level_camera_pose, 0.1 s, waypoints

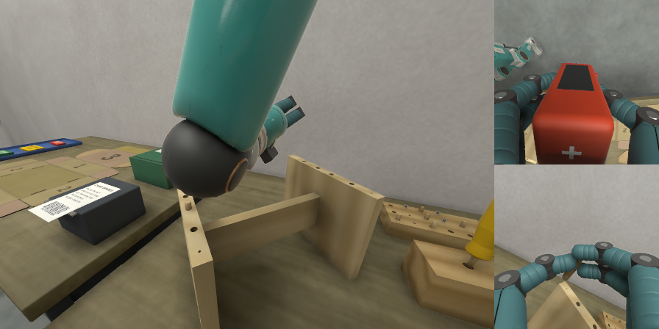R 60 52 361, 41 0 91, 73 -60 -33, 0, tips 0 -9 130, 12 4 129, -12 7 131. L -527 -65 -33, 0 100 -3, -84 1 54, 35, tips 0 25 144, 12 -27 146, -12 -27 146. Base. Head 0 22. Camera 1068, 0 38 93, 100 0 0
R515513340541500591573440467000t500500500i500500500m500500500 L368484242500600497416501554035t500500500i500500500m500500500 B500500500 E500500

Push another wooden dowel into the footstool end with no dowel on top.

R516513340541500591573440467000t500502499i500501500m500496497 L369483241498600497416500554020t500456473i500538483m500539482 B486465500 E504500
